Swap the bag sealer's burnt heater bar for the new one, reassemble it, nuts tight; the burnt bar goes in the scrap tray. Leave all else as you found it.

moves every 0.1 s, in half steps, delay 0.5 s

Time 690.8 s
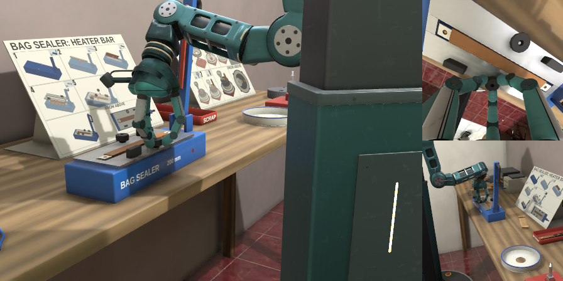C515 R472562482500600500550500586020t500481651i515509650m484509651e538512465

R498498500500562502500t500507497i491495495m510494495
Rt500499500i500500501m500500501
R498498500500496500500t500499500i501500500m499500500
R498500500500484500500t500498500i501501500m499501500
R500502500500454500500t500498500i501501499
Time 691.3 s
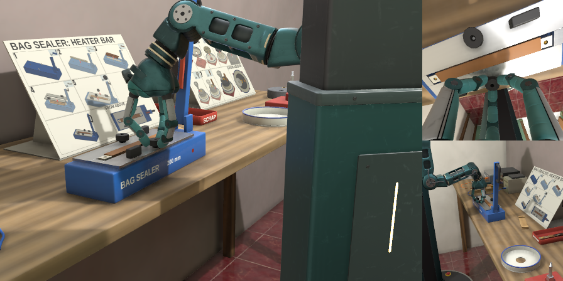C515 R472562482501600500597499524020t500481651i515509650m485509651e549512459

R502502500500420498500m500500499
R500500500500398500500
R498500500500392500500
R498500502500390500500i501500500m498501500
R500500502498392498500
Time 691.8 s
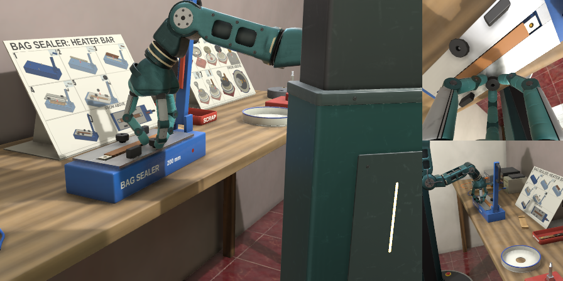C515 R471561482500600500600500492025t500479651i518510651m482510652e551512459

R500500500498426498500
R500500500498468498500t500499501i502501501m498501501
R502500500t500498501
R502498500500500500500i502501502
Rt500503501i498499502m503498501
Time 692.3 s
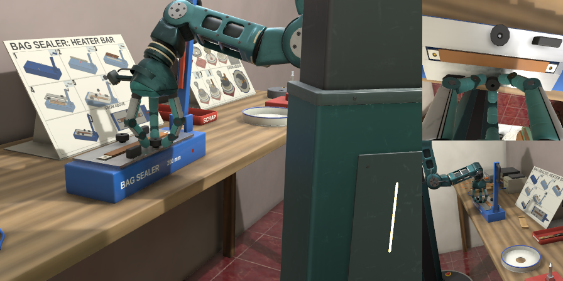C515 R471562482499600501571500571027t500478651i519511650m481511651e542512463

hold
Rt500504500i496498500m504498500
Rt500503500
Rt500507497i490494495m509495495
Rt500513494i484491491m517490491
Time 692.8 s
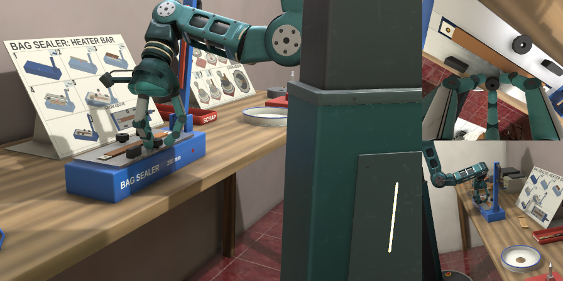C515 R471562482500600500543500590031t500476652i520512651m479512652e537511466

Rt500515492i482489489m519489489
R500500500t500517491i479488487m521488487
R500500500500508500500t500518491i478487486m523487486
R500500500500520500500t500517491
R500500500500550500500
R500500500500584500500
R500498500500604500500
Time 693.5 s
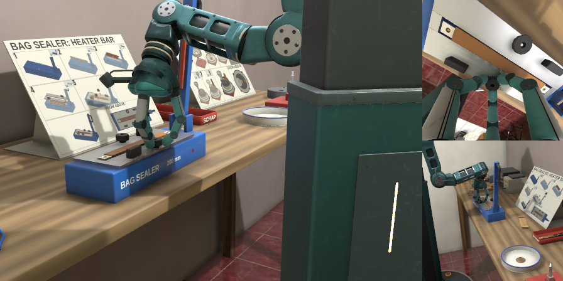C515 R471562482499600500543500590021t500481652i516509652m483510652e537511466

R502498500502608500500
R502500500502606500500t500519490i475486484m525485483
R500500500500604502500i476487485m524486484
R500498500500572502500t500509496i489494494m511493494
R500498500500528502500t500499500i501500500m500500501
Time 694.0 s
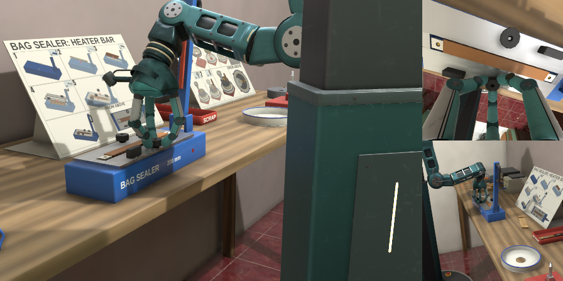C515 R471562482500600500565500576020t500482651i516509651m483510652e542512463

R500498500500500500500t500499500m499501500
R500500500502490500500t500498500i501501500m499501500
R500500500502462500500t500498500i501501500m498501500
R502500500500422500500t500496500i503502500m497502500
R500500500498398500500
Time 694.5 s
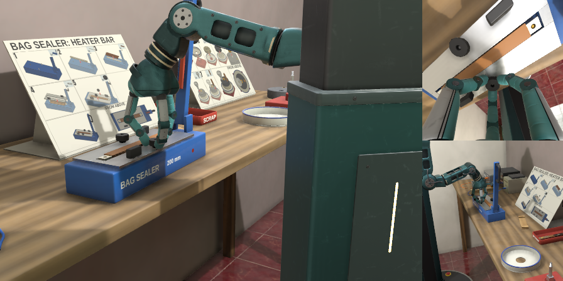C515 R472562482500600500599500489020t500482651i516509651m484509651e551512459

R498500500500394500500
R496500503500424500500t500499500i502501500
R498500500498466500500t500499500i502501500m499501500
Rt500498500
Rt500500501i500500501m501500500
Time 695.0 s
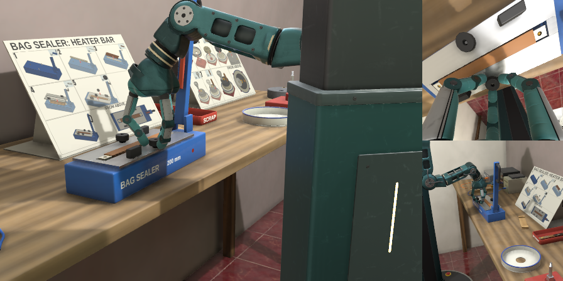C515 R472561482500600501599500517028t500478652i519511652m481511652e549512459

Rt500503500i497498500m504498500
Rt500504500i496498500
Rt500505500i496497500m504498500
Rt500504500i496498500m504498500
Rt500504500i496498500m501500500
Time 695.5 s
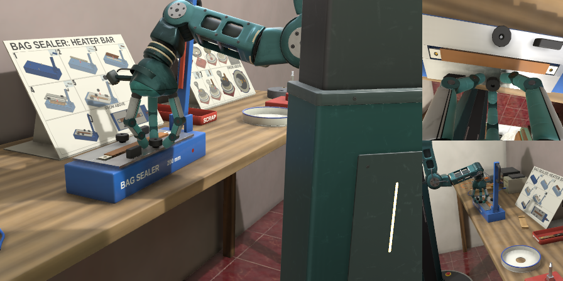C515 R471562482499600500576501565034t500475652i522513652m478513652e543512462

Rt500505498i493496497m508496497
Rt500513494i483490490m518489490
Rt500518490i476486484m525486484
R500500500500506500500i477487485
R500500500500516500500t500519490i475486484m526485483
